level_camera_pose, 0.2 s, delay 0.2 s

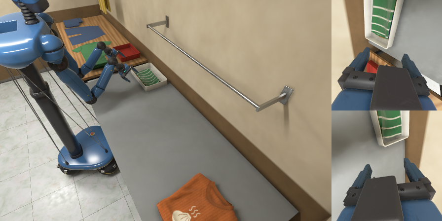R -284 914 1352, 54 79 31, 68 -62 39, 94. L -432 913 1612, 53 79 31, -69 61 -39, 94. Base. Camera 1133, -1 70 72, 100 1 0
R429728588554579531568438539094 L392728653553579531431561461094 B500500500

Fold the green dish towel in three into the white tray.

done
